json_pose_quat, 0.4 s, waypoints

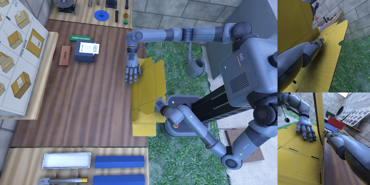R 617 -120 790, -18 32 -93, 17 94 30, 28, tips 57 104 74, 33 142 96, 6 153 101, -22 144 97. L 490 42 723, 15 -28 -95, -59 75 -31, 27, tips 58 -103 74, 33 -141 99, 6 -152 102, -22 -143 98. Base. Camera 739 360 1636, -16 -38 -91, -99 2 16
{"right": {"position": [0.617, -0.120, 0.790], "rotation": [0.102, -0.073, -0.979, -0.158], "gripper": 0.028, "thumb": [0.057, 0.104, 0.074], "index": [0.033, 0.142, 0.096], "middle": [0.006, 0.153, 0.101], "ring": [-0.022, 0.144, 0.097]}, "left": {"position": [0.490, 0.042, 0.723], "rotation": [0.026, -0.319, 0.935, -0.156], "gripper": 0.027, "thumb": [0.058, -0.103, 0.074], "index": [0.033, -0.141, 0.099], "middle": [0.006, -0.152, 0.102], "ring": [-0.022, -0.143, 0.098]}, "base": [0.000, 0.000, 0.000]}

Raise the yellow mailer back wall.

{"right": {"position": [0.589, -0.128, 0.768], "rotation": [0.217, -0.047, -0.970, -0.098], "gripper": 0.030, "thumb": [0.063, 0.101, 0.074]}, "left": {"position": [0.488, 0.045, 0.714], "rotation": [0.010, -0.325, 0.936, -0.136], "gripper": 0.024, "index": [0.033, -0.143, 0.095], "middle": [0.006, -0.147, 0.107], "ring": [-0.021, -0.134, 0.108]}}
